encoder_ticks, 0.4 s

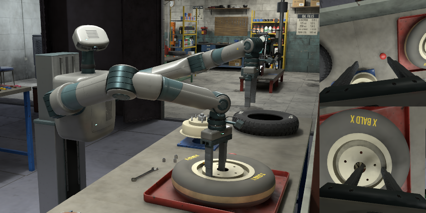R joints 111 24 -122 76 -65 74 -118, 718 -193 842, -1 0 -100, -34 -94 0, 67. L joints 108 28 -89 57 -81 106 -150, 743 281 1020, 0 -1 -100, -1 -100 1, 110. Torso joints 542. Base. Camera 1064 -1474 1354, -40 90 -20, 91 40 0
3309,2326,662,2909,1308,2889,706,67,3280,2371,1035,2697,1122,3258,338,110,542,0,0,2048

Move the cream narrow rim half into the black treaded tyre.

3316,2327,664,2913,1307,2892,710,46,3280,2372,1035,2698,1122,3258,338,110,542,0,0,2048
